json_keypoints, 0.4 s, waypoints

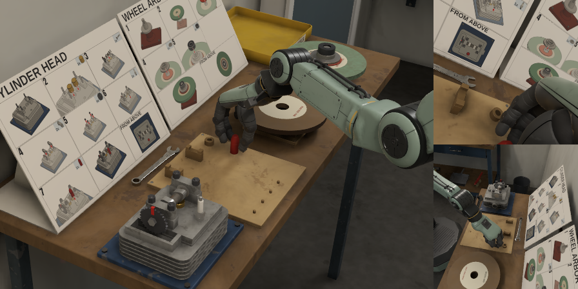R 771 -105 36, 0 0 -100, 100 -3 0, 32, tips 20 30 148, 31 82 150, 8 81 150, -13 48 80. Camera -163 904 918, 59 -60 -55, -69 -72 5
{"arm": {"points": [771.1, -105.2, 155.5, 744.6, -104.2, 35.6, 797.0, -106.0, 35.4], "thumb": [19.8, 30.0, 148.4], "index": [30.7, 81.7, 150.1], "middle": [7.8, 81.3, 150.0], "ring": [-13.5, 48.3, 80.2]}}

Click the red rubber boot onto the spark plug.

{"arm": {"points": [771.0, -104.9, 155.6, 750.0, -104.1, 35.6, 791.4, -105.5, 35.5], "thumb": [19.4, 34.7, 148.9], "index": [30.7, 73.6, 150.2], "middle": [7.8, 74.4, 150.0], "ring": [-13.7, 48.3, 80.2]}}
